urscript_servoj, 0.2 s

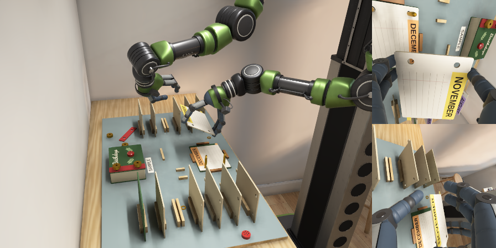R joints -20 37 48 152 99 1, 544 -150 1050, -65 -56 -51, -68 14 72, 32, tips 0 -25 146, 12 23 147, -12 24 147. L joints -50 -9 96 116 49 79, 458 -42 965, 47 -9 -88, 88 1 47, 104, tips 0 60 146, 12 -61 147, -12 -61 147. Torso joints 817. Base. Camera 726 867 1484, -21 -85 -48, -97 23 1
servoj([-0.3533, 0.6529, 0.8292, 2.6471, 1.7302, 0.0156]) # right
rq_move(191) # right
set_thumb([0.000, -0.025, 0.146]) # right
set_index([0.012, 0.023, 0.147]) # right
set_middle([-0.012, 0.024, 0.147]) # right
servoj([-0.8698, -0.1514, 1.6733, 2.0301, 0.8505, 1.3810]) # left
rq_move(45) # left
set_thumb([0.000, 0.060, 0.146]) # left
set_index([0.012, -0.061, 0.147]) # left
set_middle([-0.012, -0.061, 0.147]) # left
set_torso([0.817])
set_base([0.000, 0.000, 0.0000])

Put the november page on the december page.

servoj([-0.3636, 0.5282, 1.0686, 2.6018, 1.6701, 0.0232]) # right
rq_move(175) # right
set_thumb([0.000, -0.028, 0.145]) # right
set_index([0.012, 0.027, 0.146]) # right
set_middle([-0.012, 0.028, 0.147]) # right
servoj([-0.7957, -0.1505, 1.7010, 2.3006, 0.8856, 1.1315]) # left
rq_move(75) # left
set_thumb([0.000, 0.045, 0.147]) # left
set_index([0.012, -0.048, 0.149]) # left
set_middle([-0.012, -0.048, 0.149]) # left
set_base([0.000, 0.000, 0.0001])
